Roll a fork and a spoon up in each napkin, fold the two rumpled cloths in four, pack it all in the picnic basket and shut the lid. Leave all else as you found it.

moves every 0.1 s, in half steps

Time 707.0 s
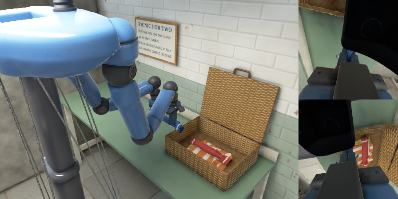C528 R530685529510599509573486567007e488652456 L509687551510599509427514433015e431650520

B501494500
B501493500
B501492500
B501491500
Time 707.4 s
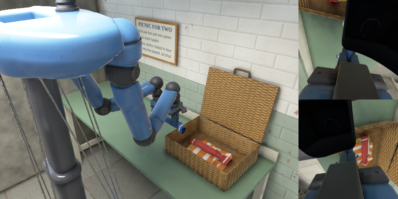C528 R533686527510599509573486567007e490652454 L512687549510599509427513433015e434650518

B502491500
B502490500
R500500500 B502490500
B502490500
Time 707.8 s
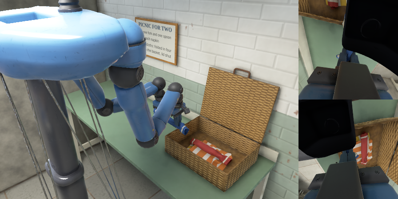C528 R536686524510599509573486567007e494652452 L516687546510599509427513433015e437650515

B502490500
B501490500
B501491500
B501491500
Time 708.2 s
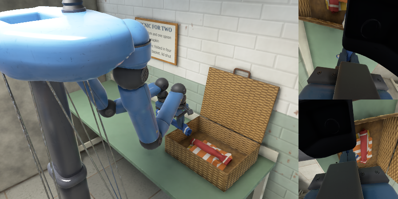C528 R540686522510599509573486567007e497652449 L519687544510599509427513433015e441650513

B502491500
B502492500
B501493500
B501494500
